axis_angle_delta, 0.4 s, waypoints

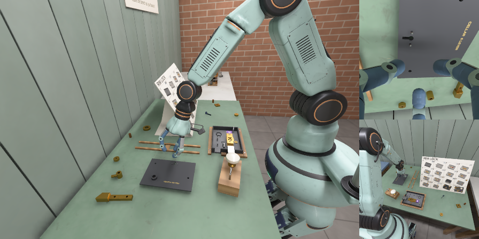R 477 115 96, 29 20 -94, 33 90 29, 40, tips 0 -28 147, 24 14 147, -24 14 146. Base. Camera 317 599 524, 21 -85 -49, -98 -21 -6

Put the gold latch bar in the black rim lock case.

position: 5.2 4.7 0.1; rotation: -0.35 -0.29 0.89 34.4; gripper: 3.9; thumb: 0.0 0.1 0.0; index: 0.0 0.0 0.0; middle: 0.0 0.0 0.0
base: 0.0 0.0 0.0
